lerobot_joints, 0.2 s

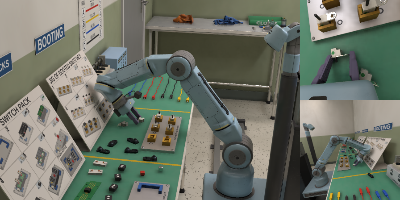R joints 4 31 -3 86 -50 131 -53, 477 -54 16, -67 2 -75, 3 100 0, 43. Torso joints 236. Base. Camera 195 1543 730, 13 -92 -36, -99 -15 2
{"j1.pos": 4.0, "j2.pos": 31.3, "j3.pos": -3.2, "j4.pos": 86.3, "j5.pos": -49.9, "j6.pos": 131.3, "j7.pos": -53.3, "grip.pos": 59, "t1.pos": 235.8, "forward.pos": 0.0, "left.pos": 0.0, "turn_left.pos": 0.0}

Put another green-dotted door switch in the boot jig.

{"j1.pos": 3.8, "j2.pos": 30.1, "j3.pos": -3.1, "j4.pos": 86.8, "j5.pos": -49.0, "j6.pos": 130.3, "j7.pos": -52.5, "grip.pos": 47, "t1.pos": 236.0, "forward.pos": 0.0, "left.pos": 0.0, "turn_left.pos": 0.0}
